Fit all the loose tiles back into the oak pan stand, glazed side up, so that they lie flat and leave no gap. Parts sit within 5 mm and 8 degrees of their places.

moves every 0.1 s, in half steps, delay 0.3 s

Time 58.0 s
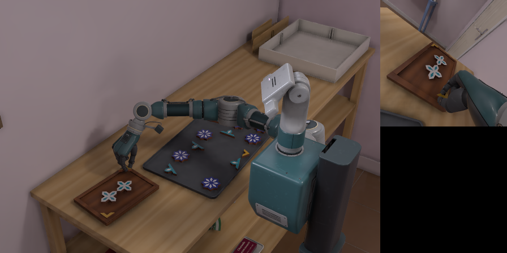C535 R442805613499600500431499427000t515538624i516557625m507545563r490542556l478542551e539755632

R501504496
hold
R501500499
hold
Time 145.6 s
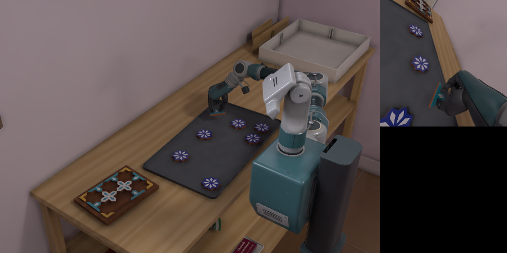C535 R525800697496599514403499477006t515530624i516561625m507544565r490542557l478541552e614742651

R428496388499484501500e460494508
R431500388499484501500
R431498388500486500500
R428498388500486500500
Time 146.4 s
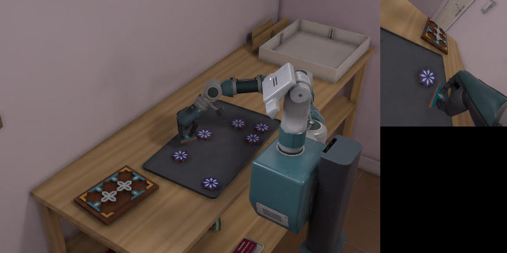C535 R493800650493599512410499456007t515530624i516561625m507545563r490543556l478542551e595740653

R430498389500484500500e408494484
R430498389501484501500
R428498388501486501500
R431498388499486501500
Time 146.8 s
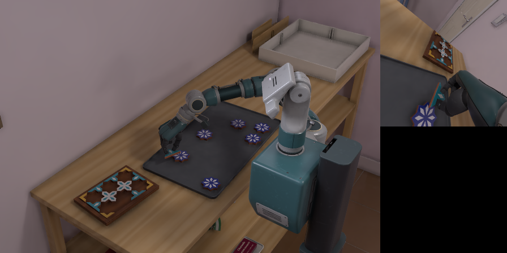C535 R477800627491599511416499446007t515530624i516561625m507545563r490543556l478542551e576738652

R430498389499486501500e403504456
R430500389500486500500e403502447
R430500389501486501500e404506440
R431502388501484501500e410510435
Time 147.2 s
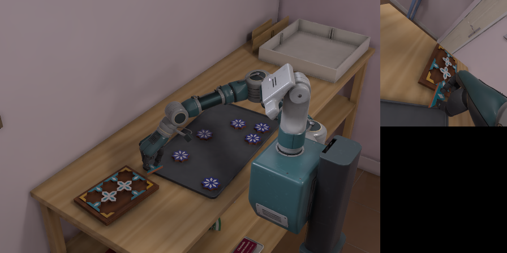C535 R461800603490599510422499437007t515530624i516561625m507545563r490543556l478542551e555738644

R438506401499486501500e420510433
R449512418499490501500
R465516445500492503500
R482518467
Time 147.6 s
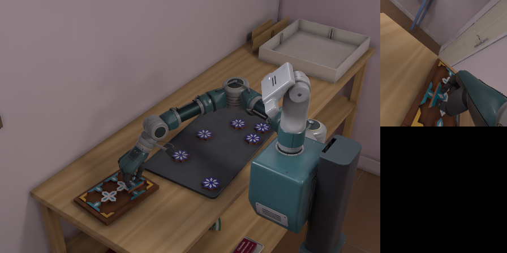C535 R445800580489599509430499429007t515530624i516561625m507545563r490543556l478542551e535740630

R493514484
R499506493500500500500t502512497i501489497
hold
hold
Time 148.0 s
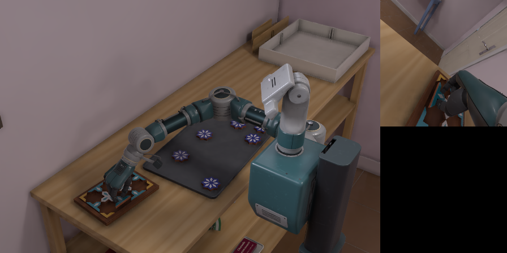C535 R438804570488599508433498426007t515530624i516561625m507545563r490543556l478542551e529743624

hold
hold
hold
R501500501
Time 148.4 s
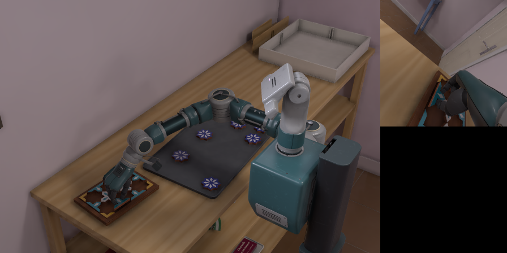C535 R438804570489599508433498426007t516531624i515561626m507545563r490543556l478542551e528743623

hold
hold
hold
R501506499501498501500
R501514499501496501500
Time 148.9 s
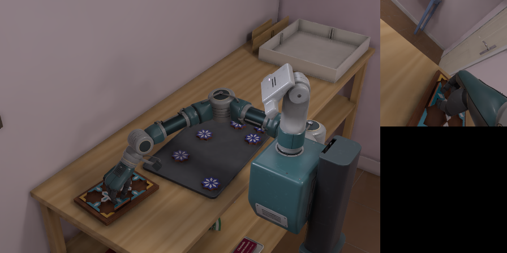C535 R438805570489599508433498426007t516531624i515561626m507545563r490543556l478542551e529743624

R503516497
R503510494
R503506494
R501506496
hold
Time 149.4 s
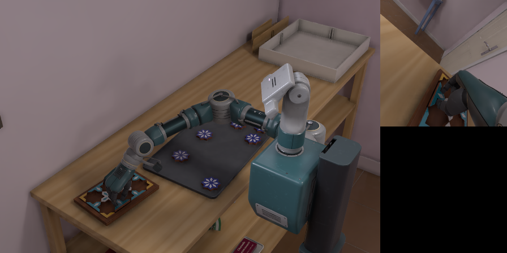C535 R438807570488599508435498424007t516531624i515561626m507545563r490543556l478542551e529745624

hold
hold
Rt500506498i501494498
Rt500499500i500499500
